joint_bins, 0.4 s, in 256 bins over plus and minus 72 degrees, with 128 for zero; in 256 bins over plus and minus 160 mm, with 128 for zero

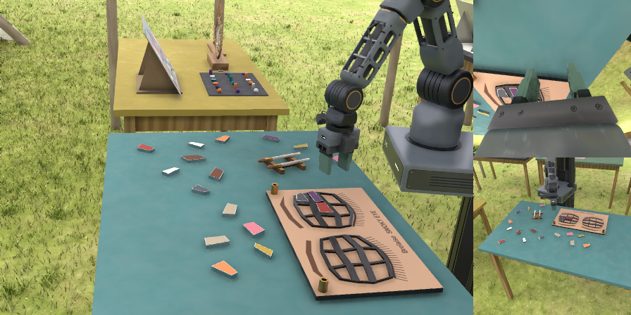R joints -36 23 122 0 34 93, 365 224 854, 0 0 -100, -83 -55 0, 50. Torso joints 462. Base. Camera 558 1566 1441, 4 -92 -40, -100 -7 5

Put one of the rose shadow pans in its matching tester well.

152 114 153 127 117 91 135 128 128 128 128
